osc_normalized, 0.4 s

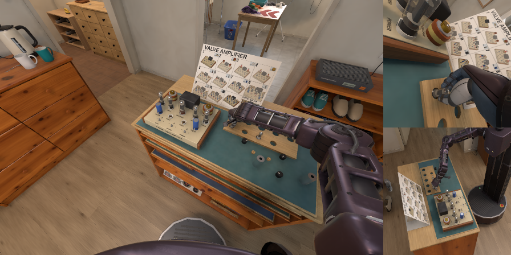R 613 -168 52, 5 -21 -98, 97 24 0, 13, tips 13 26 105, 20 52 106, 5 51 106, -8 34 56, -18 33 51. Base. Head 5 52. Camera 126 4 614, 61 5 -79, 8 -100 0

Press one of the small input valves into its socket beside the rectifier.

[0.000, 0.002, -0.003, 0.000, 0.000, 0.000, 1.00, 0.009, 0.092, -0.032, -0.004, -0.027, -0.015, 0.000, -0.026, -0.022, 0.000, 0.000, -0.019, 0.004, 0.000, -0.016, 0.000, 0.000, 0.000, 0.000, 0.000]
